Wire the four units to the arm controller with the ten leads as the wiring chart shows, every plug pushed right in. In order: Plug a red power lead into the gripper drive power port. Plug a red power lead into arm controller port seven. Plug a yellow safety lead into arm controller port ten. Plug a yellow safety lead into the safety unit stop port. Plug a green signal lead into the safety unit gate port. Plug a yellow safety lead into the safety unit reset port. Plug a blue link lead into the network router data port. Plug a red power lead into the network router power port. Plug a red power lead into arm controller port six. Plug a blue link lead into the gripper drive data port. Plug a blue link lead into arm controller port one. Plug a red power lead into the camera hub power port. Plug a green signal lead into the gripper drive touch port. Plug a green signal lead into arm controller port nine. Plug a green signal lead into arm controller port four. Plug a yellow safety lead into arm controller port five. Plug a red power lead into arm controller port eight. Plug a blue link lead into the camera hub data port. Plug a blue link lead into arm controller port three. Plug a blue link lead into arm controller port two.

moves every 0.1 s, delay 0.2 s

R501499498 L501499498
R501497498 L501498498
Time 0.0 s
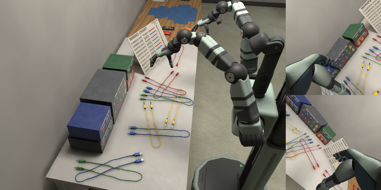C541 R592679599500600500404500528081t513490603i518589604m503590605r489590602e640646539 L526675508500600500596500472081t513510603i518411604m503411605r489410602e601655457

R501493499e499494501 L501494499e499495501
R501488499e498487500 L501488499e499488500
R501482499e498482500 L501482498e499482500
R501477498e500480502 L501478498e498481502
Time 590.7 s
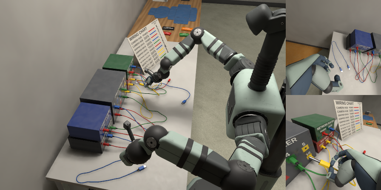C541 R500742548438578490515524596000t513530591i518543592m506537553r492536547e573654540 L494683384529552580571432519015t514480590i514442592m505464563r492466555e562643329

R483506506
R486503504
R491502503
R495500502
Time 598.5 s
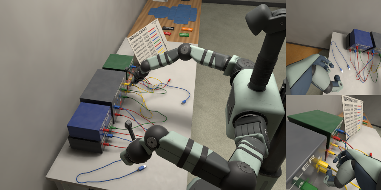C541 R481744556445583494526524594014t514520591i514559591m506536562r492534555e558665524 L494684385531554578573434517015t514480590i514442592m505464563r492466555e562644328

R519473498498495501500 L516525534495511510500
R518472498496491501500 L516527536496511509500
R517471497494488502500 L516528537497510509500
R518471496492486503500e536484528 L516528537498508509500
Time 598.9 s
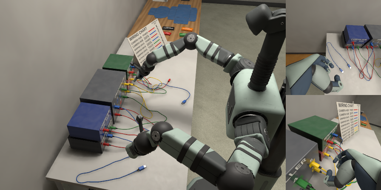C541 R489733555444583491523525594014t514521591i514559591m506536562r492534555e566653533 L499694397534565568583445511015t514480590i514442592m505464563r492466555e561645328

R520469494492485502500e539488527 L516527536498508508500
R522467493492484502500e540489523 L516527536498508508500
R524467492491484502500 L516528535499508508500
R527468491491485501500 L516528535500508508500
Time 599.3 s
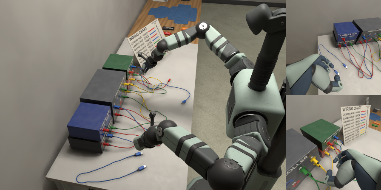C541 R497720552446579471502536593014t514520591i514558591m506536562r492534555e583645545 L506707414534572560590457501015t514480590i514442592m505464563r492466555e555645332

R528468490492485501500 L515528535500507508500
R527468490492485501500 L515528534500507508500
R527469490491485500500 L516528534501508508500e475513528
R527472490492485499500 L515528533501509508500e476518528
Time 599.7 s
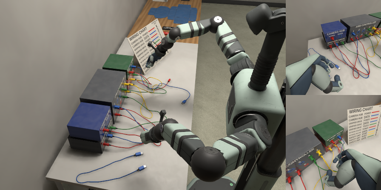C541 R510704546454571447477548584014t514520591i514558591m506536562r492534555e605642554 L513722432532578554595469489015t514480590i514442592m505464563r492466555e542646346

R525473490492484500500 L514528533502509509500
R522475491491484499500 L514528532503509509500
R520478492491485499500 L514528531503510509500
R517482493492485498500 L513526527503510510500
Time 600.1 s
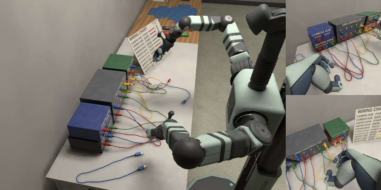C541 R520693542467564431460557572014t514520591i514558591m506536562r492534555e614643556 L518733445529581552595480477015t514480590i514442592m505464563r492466555e534652355

R514486494493486498500 L511522522504510510500
R509490495495490499500 L507515514504507507500
R506493496497494500500 L504509507503504504500
R504496497498497500500 L503504503501502502500
